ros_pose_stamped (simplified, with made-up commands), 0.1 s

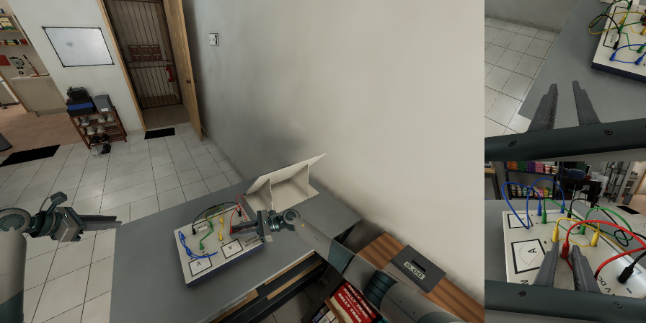R 581 -14 68, 9 94 -32, 100 -10 0, 24. L 579 425 206, 51 -43 -75, -65 -76 0, 28. Base. Camera 142 -8 766, 81 -8 -59, -10 -99 0
right_pose: {position: {x: 0.5808, y: -0.0145, z: 0.0682}, orientation: {x: -0.601, y: -0.547, z: -0.432, w: 0.391}}
right_gripper: {position: 0.0238}
left_pose: {position: {x: 0.5789, y: 0.4250, z: 0.2063}, orientation: {x: 0.877, y: -0.321, z: 0.334, w: 0.124}}
left_gripper: {position: 0.0281}
base: {forward: 0.0000, left: 0.0000, turn_left: 0.000}

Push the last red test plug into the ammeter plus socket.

right_pose: {position: {x: 0.5782, y: -0.0394, z: 0.0821}, orientation: {x: -0.601, y: -0.547, z: -0.432, w: 0.391}}
right_gripper: {position: 0.0278}
left_pose: {position: {x: 0.5790, y: 0.4252, z: 0.2060}, orientation: {x: 0.877, y: -0.321, z: 0.334, w: 0.124}}
left_gripper: {position: 0.0286}
base: {forward: -0.0001, left: 0.0002, turn_left: 0.000}
